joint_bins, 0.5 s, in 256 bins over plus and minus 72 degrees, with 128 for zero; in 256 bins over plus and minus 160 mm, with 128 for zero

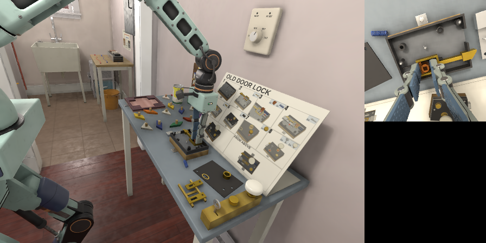R joints -13 49 -13 85 13 48 -11, 599 47 57, 0 0 -100, -13 99 0, 21. Torso joints 347. Base. Camera 308 -491 429, 34 82 -46, 94 -34 9

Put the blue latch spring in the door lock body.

138 120 137 135 125 128 102 38 128 128 128 128
